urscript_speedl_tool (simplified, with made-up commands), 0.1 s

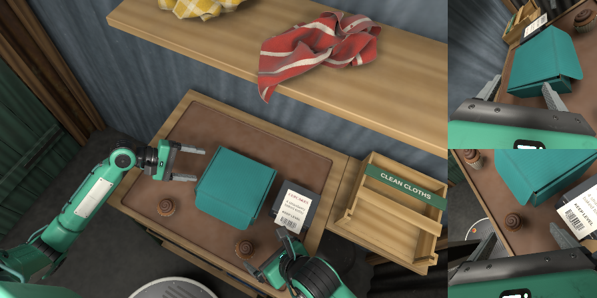R 120 798 119, -34 85 40, 78 1 63, 110. L -70 770 358, 92 38 4, -29 76 -59, 84. Base. Camera 901, 1 88 47, 100 -1 0

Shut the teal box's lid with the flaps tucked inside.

right: speedl(in_tool([0.006, -0.026, 0.043, 0.35, 0.55, -0.09]), a=5)
right: rq_move(0)
left: speedl(in_tool([0.000, 0.000, 0.000, 0.00, 0.00, 0.00]), a=5)
left: rq_move(61)
set_base([0.000, 0.000, 0.00])
